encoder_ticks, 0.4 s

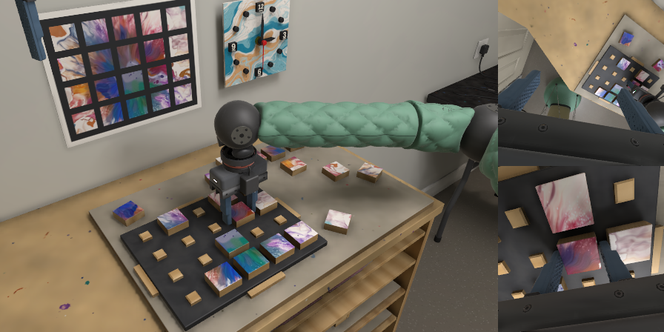R joints 86 63 -81 109 89 -95 63, 733 -385 42, 0 0 -100, -30 -95 0, 52. L joints 119 9 -92 59 -67 107 -127, 872 -68 430, 0 0 -100, 0 -100 0, 110. Torso joints 559. Camera 334 146 611, 48 -68 -56, -81 -58 1
3024,2767,1123,3284,3066,966,2761,52,3402,2154,1003,2718,1289,3260,598,110,559

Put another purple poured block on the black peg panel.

3046,2775,1137,3274,3081,937,2699,64,3401,2154,1003,2719,1289,3259,599,110,560
